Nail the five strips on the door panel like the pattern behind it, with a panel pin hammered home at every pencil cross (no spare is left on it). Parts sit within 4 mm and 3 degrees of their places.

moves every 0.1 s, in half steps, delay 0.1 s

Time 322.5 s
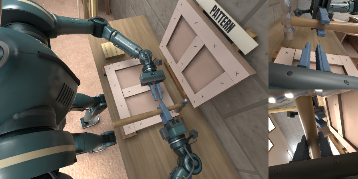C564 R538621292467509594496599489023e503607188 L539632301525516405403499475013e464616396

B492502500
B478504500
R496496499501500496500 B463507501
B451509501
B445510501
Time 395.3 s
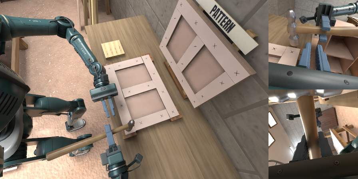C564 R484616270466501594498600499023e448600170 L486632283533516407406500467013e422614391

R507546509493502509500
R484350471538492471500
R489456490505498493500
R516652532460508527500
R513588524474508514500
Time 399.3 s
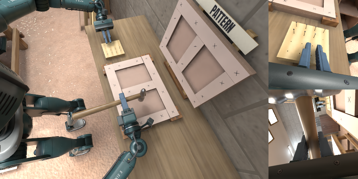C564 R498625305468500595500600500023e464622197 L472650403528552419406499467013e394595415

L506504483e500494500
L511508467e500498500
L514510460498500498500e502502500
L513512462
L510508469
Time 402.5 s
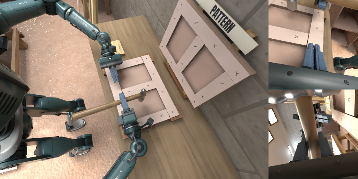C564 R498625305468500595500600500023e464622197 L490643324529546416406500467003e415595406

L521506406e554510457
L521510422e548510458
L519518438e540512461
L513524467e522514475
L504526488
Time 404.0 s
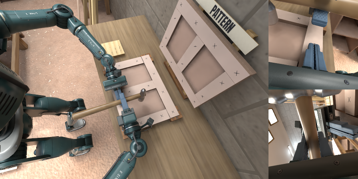C564 R498625305468500595500600500023e464622197 L496650302530544415406500466001e426602395

hold
hold
hold
hold
R461454490510494483500 L498506500506500503490
R422408483522490471500 L500506500509500505500
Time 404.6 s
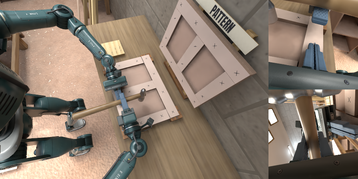C564 R495622304467499594504600503023e463622196 L496650302530545416406500467001e426601395

R402386478525488465500 L498506500510500503500
R410422479518490472500
R433578485479504505500
R460700486451518535500
R495548493491504509500
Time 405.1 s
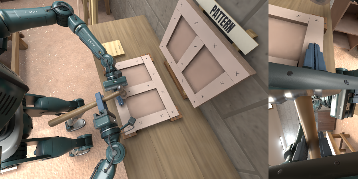C564 R474631299467507594506600494023e454618183 L496650302529548417406500467001e428598395

R516354504537484469500e529492520
R504458503508494487500e514488504
R485652492462516527500e476500481
R497546494492506511500e487506492
R516354504538486471500e524500519
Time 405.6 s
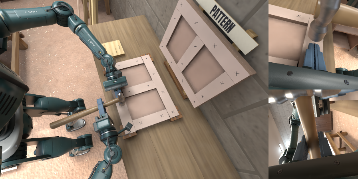C564 R475627299466504594509600499023e454618183 L496650302529548417406500467001e428598395

R506462503508496489500e510494503
R485648492464514527500
R495544493493504509500 L500506500
R514352504539486469500
R506462501508496489500
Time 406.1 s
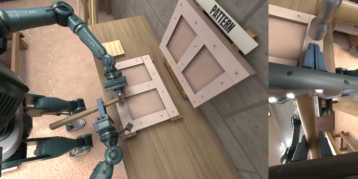C564 R477615299462498593519598509023e457618185 L496650302529548417406500467001e428598394

R485652492464514527500
R497542495493504509500
R514352504538486471500
R506450503510494487500
R487642494464514529500
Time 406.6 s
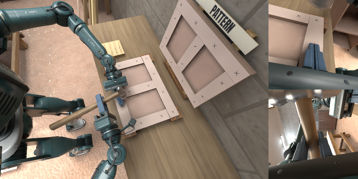C564 R477617299462501593519598507023e456618185 L496650302529548417406500467001e428598394

R488576486479516535500
R511406491514504514500
R567410515516498502500
R620510539504498503500
R625560546495500503500
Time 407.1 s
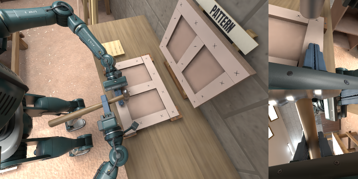C564 R489621302467498594501600502023e460620190 L496650302529548417406500467001e428598394

R573538528
hold
hold
hold
R461458488510496485500
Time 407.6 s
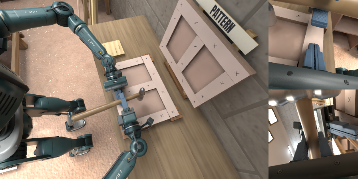C564 R498625305468500595500600500023e464622198 L496650302529548417406500467001e428598394

R420416477520490473500
R401398472523488465500
R409430473516490472500
R436578481481506507500
R463700487450518539500
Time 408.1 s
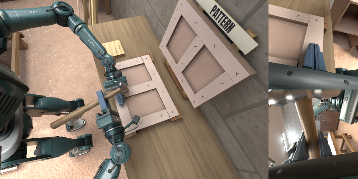C564 R477616299464500593517598507023e456618184 L496651302529548417406500467001e428598394

R490584486477512533500
R516402488517502508500e506476487
R569406514518498501500
R619508541506498501500
R626560550497500504500
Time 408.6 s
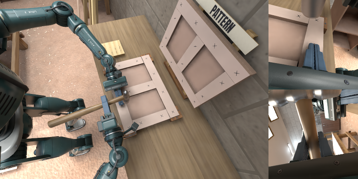C564 R488621301467498594501600502023e460620190 L496650302529548417406500467001e428598394

R574538533496502501500
R521510511
R502500500
hold
L500500500500500500500
hold
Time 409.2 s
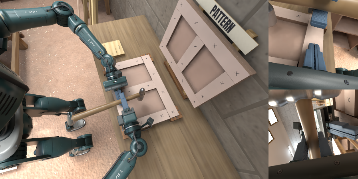C564 R498625305468500595500600500023e464622198 L496650302529548417406500467001e428598394

hold
hold
L500500500500500500512
hold
hold
L500500500
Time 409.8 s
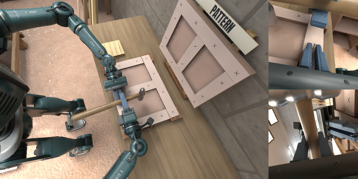C564 R498626305468500595500600500023e464622198 L496650302529548417406500467013e428599394

L500500502
L494498517502500500500
R496498499 L485492532500500500500
R482496497 L472476539492500499500
R467492493 L459464535484500496500
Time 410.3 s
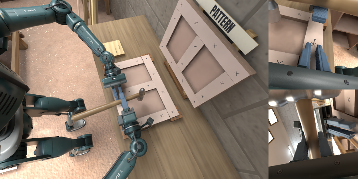C564 R496625305468500595500600500023e464622197 L493648308529546416406499467013e423598399

R447490489 L451454521477500491500
R433486487 L449450507473500490500
R431486486 L451450501473500490500
R435488487 L455454502475500490500
R445490490 L464464501479500493500
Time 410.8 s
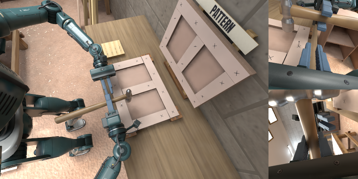C564 R480623302468500595500600500023e457619186 L480635310533524409406500466013e406607407

R461492492 L474474500484500496500
R480496495 L488486500
hold
hold
hold
R515426492529490478500
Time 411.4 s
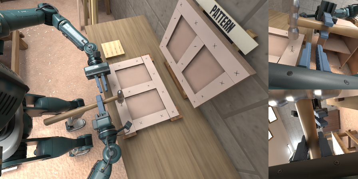C564 R475622301468500595500600500023e455618183 L477632310533517407406499466013e401609408

R524390485547484466500
R505540495503500496500
R479686505457516530500
R490552499491504509500
R517352492538486471500
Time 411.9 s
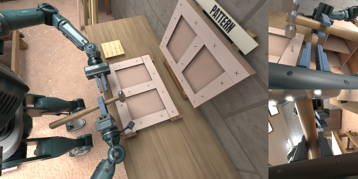C564 R476627299467495594502600506023e452623185 L477632310533517407406499466013e401609408

R506458499508496489500
R479654505460514527500
R492546499492504511500
R517350492540486471500
R504464501508496489500
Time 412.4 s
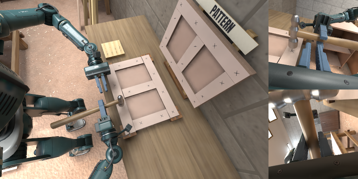C564 R477621299465491593506599512023e455622187 L477632310533517407406499466013e401609408

R479654505460514527500
R494546497491504509500
R517350492538486471500
R506448501512496488500e514490502
R479648507462514527500
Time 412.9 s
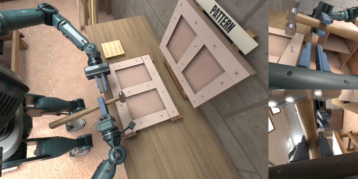C564 R478617300462491592511598514023e455621187 L477632311533517407406499466013e401609408

R481606503466516528500
R496454501494504503500
R502426500503498494500
R500466500
hold
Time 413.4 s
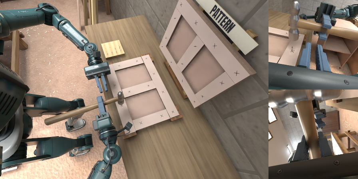C564 R476622300469500595501600500023e454618183 L477632311533517407406499466013e401609408

R500498500
R502488498505498497500
R507434491527488482500
R510410487540484471500
R500554500498500500500
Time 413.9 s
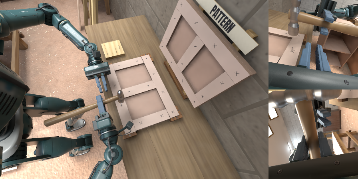C564 R477611298461489591512598517023e455620186 L477632310533517407406499466013e401609408

R488692514457516532500
R496548501491504509500
R508354487536486471500
R503460496507496491500
R486654512462512527500
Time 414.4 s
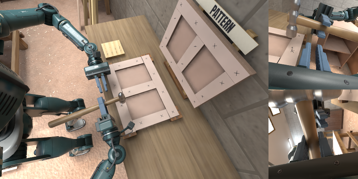C564 R477614299462489592511598517023e454622186 L477632311533517407406499466013e401609408

R496544501491502507500
R508352487536488471500
R501464496505498491500
R486654510462512527500
R496544501493502509500
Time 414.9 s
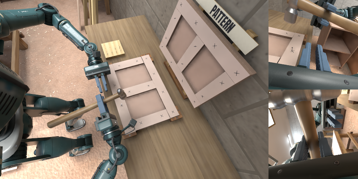C564 R476626300465496594505600506023e452623186 L477632311533517407406499466013e401609408

R510350487538488471500
R503460496507496491500
R486656512462512527500
R496544501491504507500
R508350487538488471500
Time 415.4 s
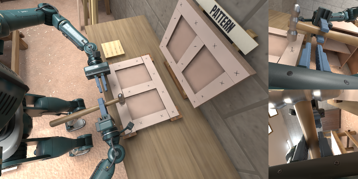C564 R475635300467499594499600500024e452624186 L477632310533517407406499466013e401609408

R503462496509496491500e508488497
R486656512462512527500e486506496
R496544499491502507500
R508348487538486471500
R502454498509496491500
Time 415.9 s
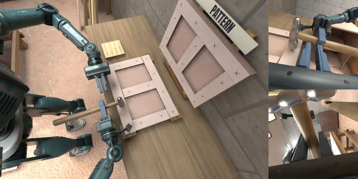C564 R477619299462490592510598515023e454622186 L477632310533517407406499466013e401609408

R488648512460514527500
R491598509466514526500
R500430502498502502500
R502410498505498495500
R500458498
